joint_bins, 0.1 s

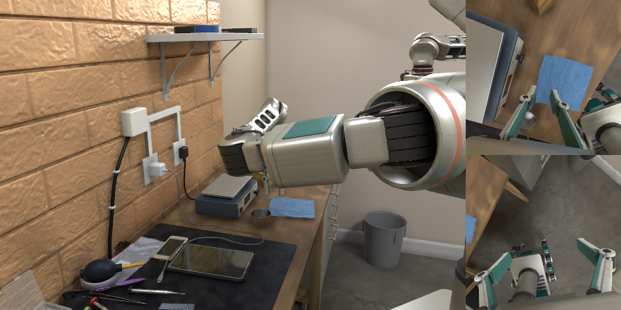R joints 126 46 -102 114 -104 110 -149, 487 -232 252, 0 0 -100, 0 -100 0, 144. L joints 81 36 -71 88 -144 121 -29, 617 247 69, -2 -1 -100, -59 -81 2, 34. Torso joints 217. Camera -417 860 560, 87 -39 -29, -42 -91 -3

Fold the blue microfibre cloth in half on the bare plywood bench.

128 128 128 128 128 128 128 255 124 127 129 125 128 122 129 60 128
